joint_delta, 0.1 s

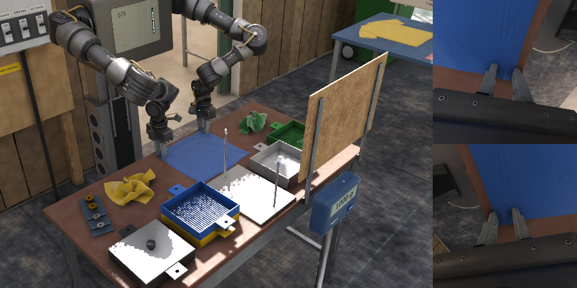R joints 77 0 -126 113 -61 -26 111, 309 -67 14, 0 0 -100, 100 0 0, 27. L joints 75 19 -127 123 -61 -34 99, 305 175 14, 0 0 -100, -100 0 0, 28. Torso joints 827. Base. Camera 1514 -995 1049, -58 60 -55, 72 70 1

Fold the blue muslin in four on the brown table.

R498500499497502500497499 L498501500497502500493499 B500500500
